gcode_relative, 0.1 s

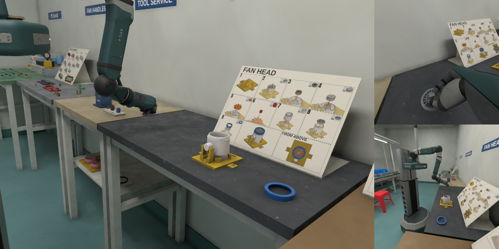R 469 258 74, 23 73 -64, 95 -30 0, 4, tips 16 33 124, 16 60 125, 6 44 67. Base. Camera 321 -860 343, 26 93 -27, 97 -26 4

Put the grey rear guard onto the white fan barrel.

G91 G1 X8.4 Y-17.8 Z2.5 A0.0 B0.0 C-2.4 S0.0
